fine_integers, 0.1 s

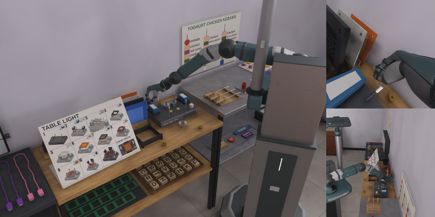R 76 784 70, -17 24 -96, 29 94 18, 1, tips 15 40 123, 23 56 125, 7 56 125. Base. Camera -1382 152 1033, 79 30 -54, 33 -94 -3
7580,78396,7049,-4008,-28957,-3162,59,1530,4019,12348,2321,5573,12461,683,5582,12477,0,0,0

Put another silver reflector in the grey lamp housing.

7332,77727,13178,-4018,-28973,-3117,0,1718,5727,11631,2203,4830,12171,612,4769,11987,-6,0,3
